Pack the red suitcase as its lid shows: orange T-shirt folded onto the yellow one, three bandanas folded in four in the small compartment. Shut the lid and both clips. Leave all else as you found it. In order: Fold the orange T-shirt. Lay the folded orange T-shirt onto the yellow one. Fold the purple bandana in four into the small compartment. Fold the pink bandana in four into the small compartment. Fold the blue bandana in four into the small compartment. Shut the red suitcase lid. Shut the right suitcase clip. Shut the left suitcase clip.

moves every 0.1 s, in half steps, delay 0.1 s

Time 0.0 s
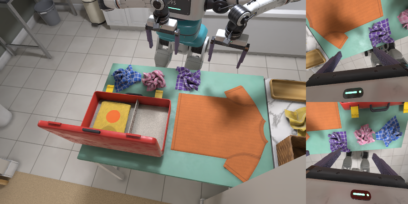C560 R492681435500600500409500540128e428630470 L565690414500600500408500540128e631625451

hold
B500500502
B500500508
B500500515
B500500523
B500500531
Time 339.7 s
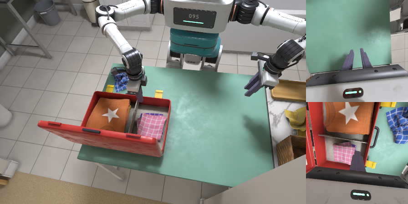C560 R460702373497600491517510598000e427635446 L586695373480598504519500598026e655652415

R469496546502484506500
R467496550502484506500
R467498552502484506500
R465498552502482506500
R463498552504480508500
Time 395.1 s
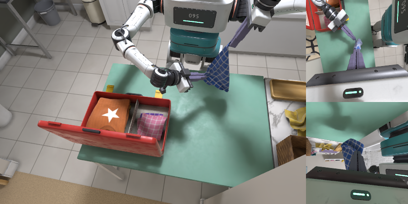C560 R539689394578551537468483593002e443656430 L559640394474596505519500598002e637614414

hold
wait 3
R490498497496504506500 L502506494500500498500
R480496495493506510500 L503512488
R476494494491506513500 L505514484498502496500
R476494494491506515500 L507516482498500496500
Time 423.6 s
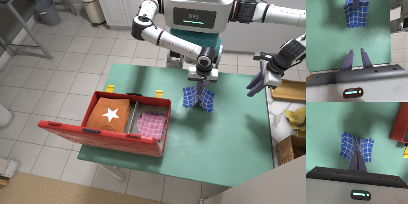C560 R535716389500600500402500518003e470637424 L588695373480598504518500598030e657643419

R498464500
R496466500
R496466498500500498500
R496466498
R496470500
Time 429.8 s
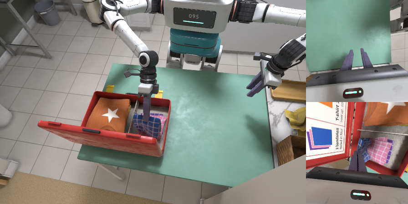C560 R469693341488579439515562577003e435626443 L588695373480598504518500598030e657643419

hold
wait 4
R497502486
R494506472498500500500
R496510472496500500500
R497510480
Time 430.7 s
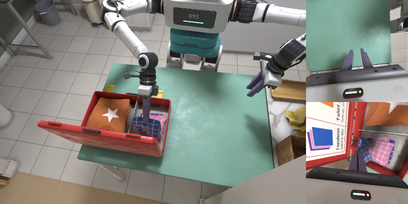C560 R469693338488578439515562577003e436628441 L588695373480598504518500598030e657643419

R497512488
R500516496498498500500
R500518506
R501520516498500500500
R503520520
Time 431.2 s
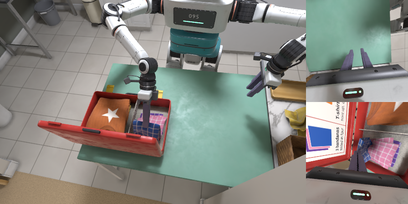C560 R469697336488577437514564576003e437630440 L588695373480598504518500598030e657643419

R505520522502500500500
R505518524
R503516524504500500500
R504514526506500498500
R506516526506500498500
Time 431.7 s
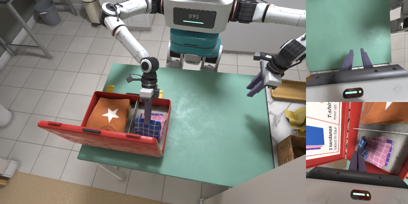C560 R470702341488578438514563576003e434631442 L588695373480598504518500598030e657643419

R505516524506500500500
R503518524506500500500
R503520522
R505522520504500500500e498498502
R505522520506500500500
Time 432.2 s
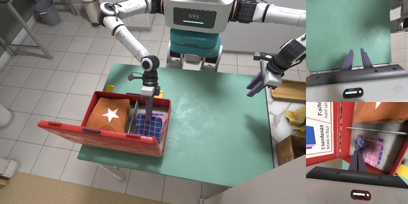C560 R471707348489581442515559579003e432631443 L588695373480598504518500598030e657643419

R505520520506500498500
R503522518506502498500
R503524516506500500500
R505524516506500500500
R503522516506500498500
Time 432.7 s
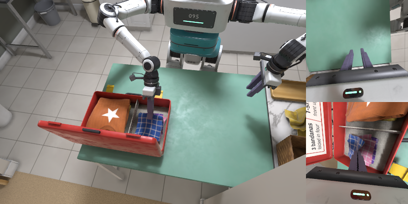C560 R472713353490584446516555582003e432632443 L588695373480598504518500598030e657643419

R503522516506500498500
R503522514506500500500
R503522514506500500500
R503522512506500500500
R501520512506500498500
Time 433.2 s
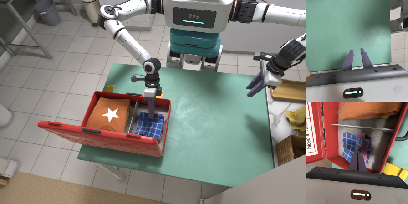C560 R473719357491587451516550585003e431634442 L588695373480598504518500598030e657643419

R501518510506500498500
R500510506
hold
hold
R500500500
R500496498
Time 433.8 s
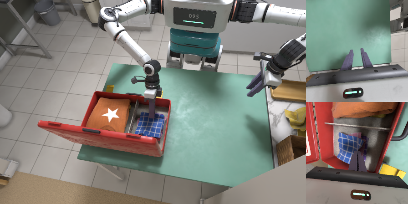C560 R473723359492588454516547587003e431636442 L588695373480598504518500598030e657643419

R500486494
R499476490498500500500
R499474488498500502500
R497472488498500502500
R497470486498500500500
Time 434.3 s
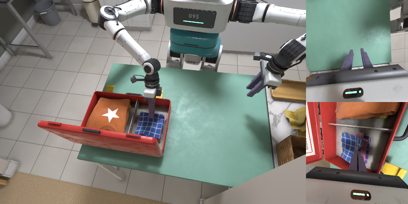C560 R473718357491588453516548586003e432634442 L588695373480598504518500598030e657643419

R497470484496500500500e506484502
R497472482
R497470482498500500500
R497468480498500500500
R495464478
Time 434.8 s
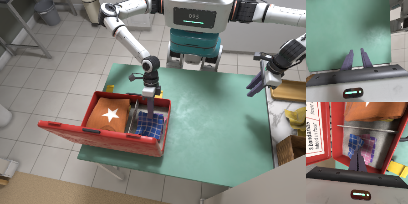C560 R472710353491587451516550585003e433631442 L588695373480598504518500598030e657643419

R495462478498502500500
R497462476496500500500
R497466476
R494468474498500502500
R494474472
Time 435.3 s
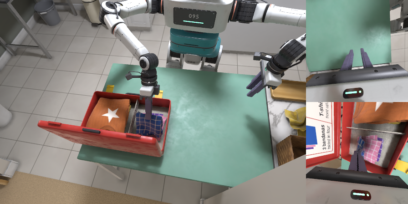C560 R471701347491586449516551584003e435629442 L588695373480598504518500598030e657643419

R494480470496500500500
R494488468
R494492464
R494494460
R492496460
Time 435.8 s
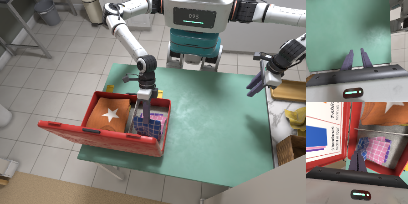C560 R469696339490585448516553583003e439630438 L588695373480598504518500598030e657643419

R492498462
R494498466
R494502472
R495506476
R497516480
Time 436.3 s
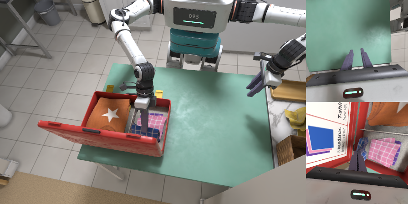C560 R467695329490585448516553583003e445634433 L588695373480598504518500598030e657643419

R497524484
R497528488
R498522492
R498510496
R500502500
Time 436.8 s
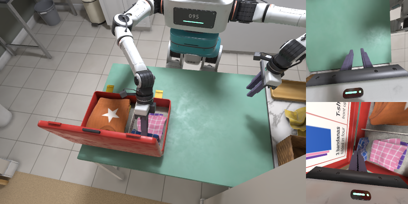C560 R467701325490585448516553583003e448638431 L588695373480598504518500598030e657643419

hold
hold
hold
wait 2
R500502506498500500500
R503506514496502500500
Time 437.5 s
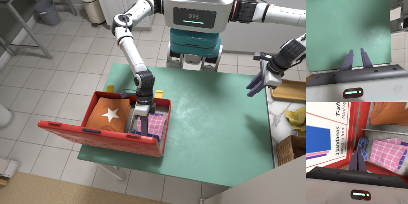C560 R467701325490585448516553583003e448638431 L588695373480598504518500598030e657643419

R503506520496502500500
R505504522496500500500
R503504524496500502500e481480517
R504504526496500502500
R504502526
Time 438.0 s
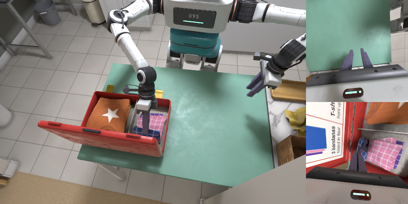C560 R468703331489582444516557581003e442635434 L588695373480598504518500598030e657643419

R506502526498500500500
R505502524498500500500
R505504524498500500500
R504506526498500500500
R506506526498500500500
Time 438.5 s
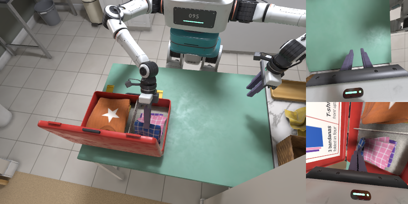C560 R469704338488581442515559579003e438632438 L588695373480598504518500598030e657642419

R505506524498500500500
R505506522498500500500
R503508520498500500500
R503508516498500500500
R503504510
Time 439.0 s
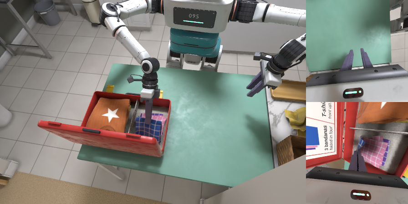C560 R470705344488579440515561578003e434630441 L588695373480598504518500598030e657642419

hold
hold
hold
hold
R502506508
R503510518
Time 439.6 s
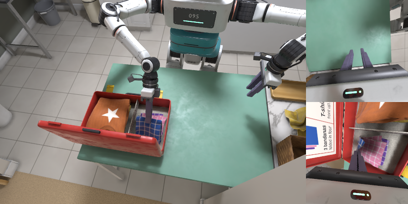C560 R470706345488579440515561578003e434630442 L588695373480598504518500598030e657642419

R501514522502500500500
R503514522504500500500e496496506
R505518522504500498500e498496504
R505518522504500498500
R503520522504500500500
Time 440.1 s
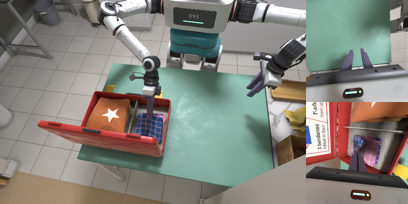C560 R471710350489581442515559579003e433630443 L588695373480598504518500598030e657643419

R503522522506500500500
R503524520508500498500
R503524520508500498500
R503524518508500500500
R503524518508500500500
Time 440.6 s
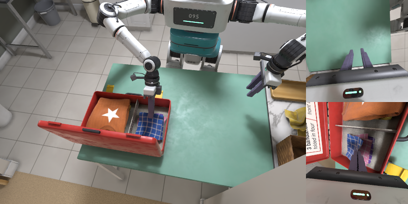C560 R472716356490584447516554582003e431631443 L588695373480598504518500598030e657643419

R503524516508500498500
R503524514508500498500
R503522512508500500500
R503518510506500500500
R502512506
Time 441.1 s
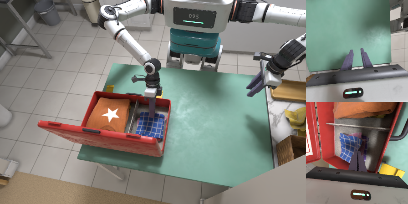C560 R473722360491588453516548586003e432634442 L588695373480598504518500598030e657643419

hold
R500500502
hold
hold
R500500500502500500509
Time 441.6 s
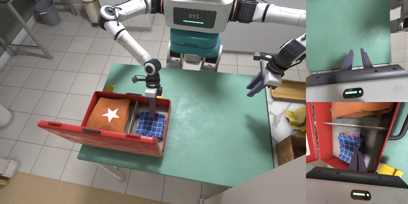C560 R473723361491588453516548586003e431634442 L588695373480598504518500598030e657643419

R500500502500500500519
R500500504500500500500
R500500504500500500521
R502500504
R502500504
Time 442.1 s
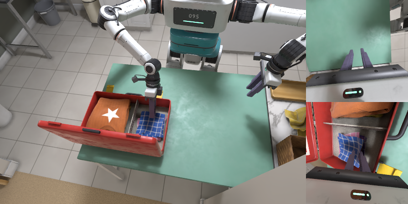C560 R473723361491588454516547587024e431634442 L588695373480598504518500598030e657643419

hold
hold
hold
R501486512
R503472524
R506464530
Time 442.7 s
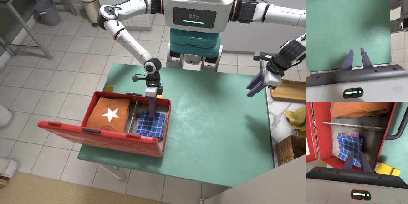C560 R474722363491588454516547587024e431633443 L588695373480598504518500598030e657643419

R506462528
R503458520498500500500e495470520
R499454512496500500500
R493450510492500502500
R485448509490500503500
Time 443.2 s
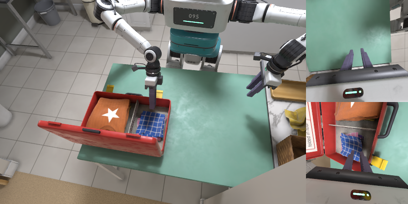C560 R474711369491587452516549586024e428627449 L588695373480598504518500598030e657643419

R479444509488500503500
R473442510488500503500
R471442510488500503500
R468444508488500503500
R468444506488500503500e481486545
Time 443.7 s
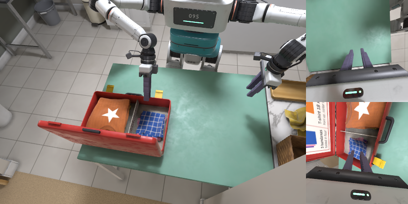C560 R468696371489581442515558580024e422622459 L588695373480598504518500598030e657643419

R468446506488500503500e483488543
R468448504488502503500e483494541
R466448502488502503500e482498539
R466448500488500503500e481502541
R464450500488500503500e482504539
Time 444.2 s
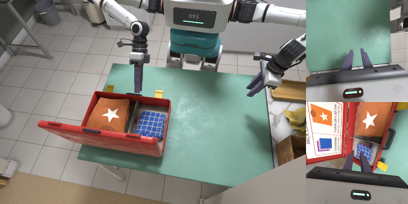C560 R460681373487574434514568572024e417620471 L588695373480598504518500598030e657643419

R464454498488500503500e484506537
R464454496488500503500e484506535
R462456496488500503500e486508533
R462458496488500503500
R464464494490500503500
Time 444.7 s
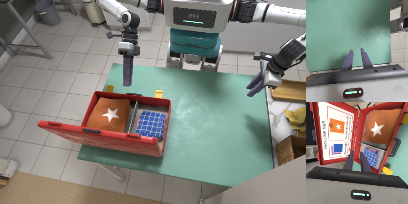C560 R450668372486565426512576564024e412622481 L588695373480598504518500598030e657642419

R466464494490500501500
R468468494490500501500
R472472496492502502500
R484484497
R494494498498500500500
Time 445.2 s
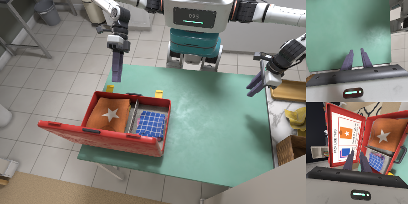C560 R440659371485558420511581557024e409625487 L588695373480598504518500598030e657643419

hold
hold
R501482486500500500532
R498464470
R495454458498500500500
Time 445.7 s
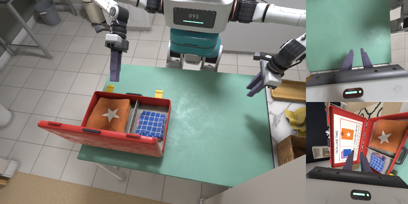C560 R440656370485558420511582556024e410624487 L588695373480598504518500598030e657643419

R495454454
R495454450496500502500e524472466
R493456446e526472464
R492460440
R492470436496500500500
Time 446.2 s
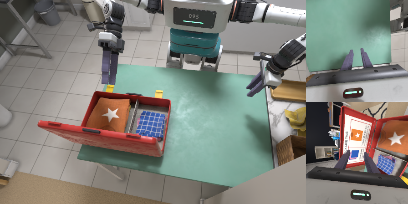C560 R438644357484556419510583555056e415618478 L588695373480598504518500598030e657643419

R490480436
R490488436
R490492435
R490494433
R490496435
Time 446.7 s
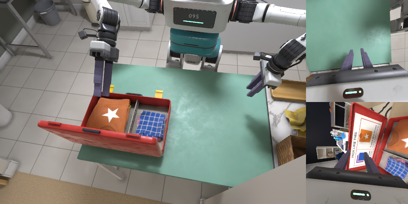C560 R436639339485555418510583554056e423616464 L588695373480598504518500598030e657643419

R490496438
R490496442
R491498450
R494498470
hold
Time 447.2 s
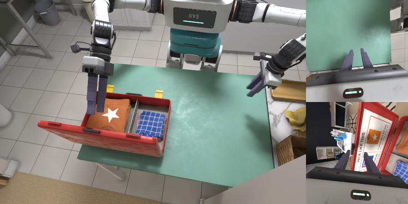C560 R434638323485555418510583554056e432619450 L588695373480598504518500598030e657643419

R500498500
hold
R500500498
R500500496
R500502492
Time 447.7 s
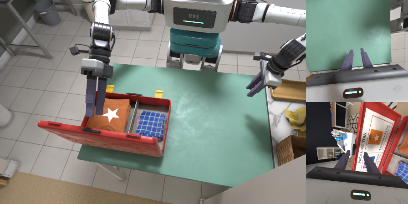C560 R433638321484555418510584554056e433620449 L588695373480598504518500598030e657643419

R497504488
R497504488
R499502490
R499502490
R497502488
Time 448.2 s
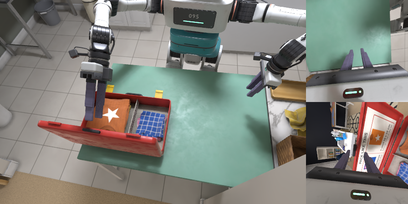C560 R433639319485555418510584554056e435621447 L588695373480598504518500598030e657643419

R497502488
R499502488
R499504490
R497504490
R497504490
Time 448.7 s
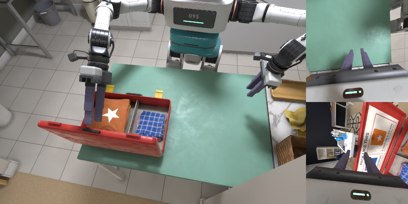C560 R432640316485555418510584554056e437622444 L588695373480598504518500598030e657643419

R499504488
R499504488
R497504490
R497504490
R499504490
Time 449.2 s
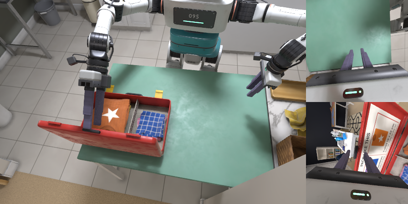C560 R432641313485555418510584554056e440624441 L588695373480598504518500598030e657643419

R499506490
R499506490498500502500
R500508492
R500508492
R498508494
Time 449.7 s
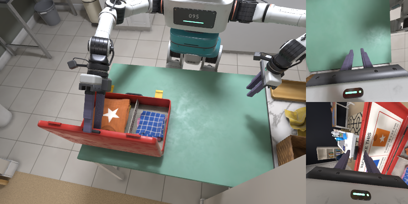C560 R432642310484554417509584553056e442625439 L588695373480598504518500598030e657643419

R498508496
R498510498
R500510498500500500497
R500508502
R500508506
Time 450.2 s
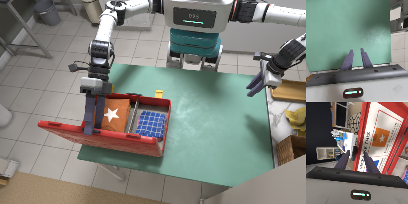C560 R432645309484554417509584553056e442626438 L588695373480598504518500598030e657643419

R500506508
R503504510
R503502512
R503502512
R503504512500500498497
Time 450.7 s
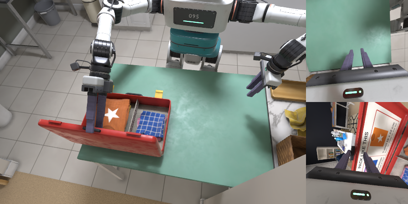C560 R432646312484554417509584553053e438626441 L588695373480598504518500598030e657643419

R503504512
R503504512502498500500
R503504512e495490510
R503508512
R503508512
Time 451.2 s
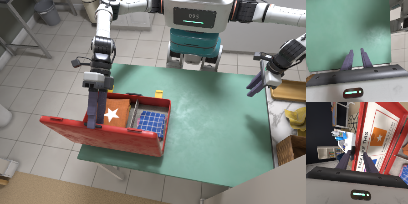C560 R433645315485553417510585552051e435624444 L588695373480598504518500598030e657643419

R503508512502498498500
R503508510
R501508510504500500497
R503508512504500500500
R503508512
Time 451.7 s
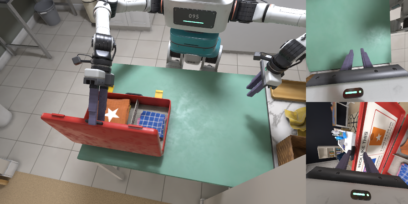C560 R433645318486553417510585552051e433623447 L588695373480598504518500598030e657643419

R503508510
R501508510502498500496
R503510512
R501510512
R501510510
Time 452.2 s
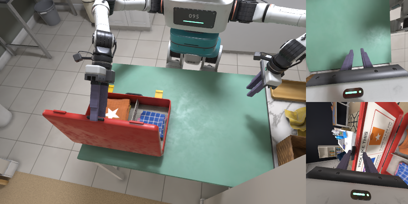C560 R434645321487553416510585552048e430622450 L588695373480598504518500598030e657643419

R501510510
R503510510504500500497
R503510512504500500497
R501512510
R500512506
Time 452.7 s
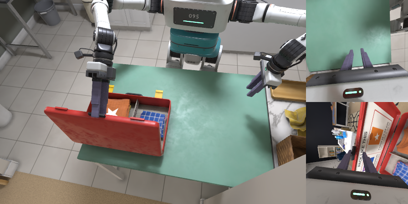C560 R434644324487553416510585552045e428621453 L588695373480598504518500598030e657643419

hold
hold
R500512502
R501514510502498500500
R503516520502498498500
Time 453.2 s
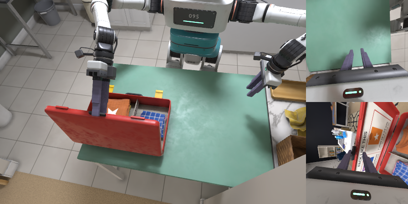C560 R435644325487553416510585552045e427621454 L588695373480598504518500598030e657643419

R504516526504498498500
R504518528
R504518528504498498500
R504518528
R504516530502498498500
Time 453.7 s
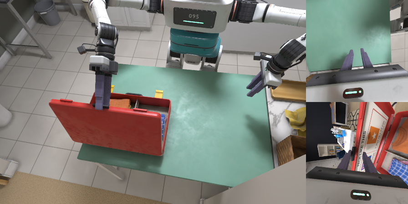C560 R436646333490553416510585552045e423621460 L588695373480598504518500598030e657643419

R506516530502496498500
R506514532
R506512532500496498500
R506512532498496498500e482502531
R506512532498496498500
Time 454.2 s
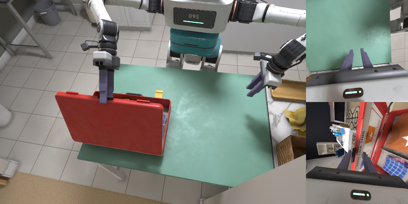C560 R437650341493553416510584553045e417622467 L588695373480598504518500598030e657643419

R508514534498496498500
R506518532
R506516532500496498500
R506516532498496498500
R506516530498496498500
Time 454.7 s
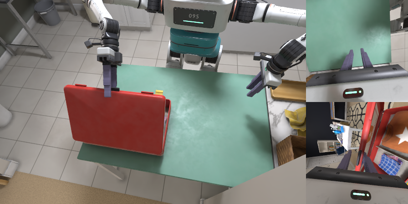C560 R439654350496552415509585552045e412625476 L588695373480598504518500598030e657642419

R506518530498496498500
R508518528
R506520528500496498500
R506520528500496498500
R506522528498496498500
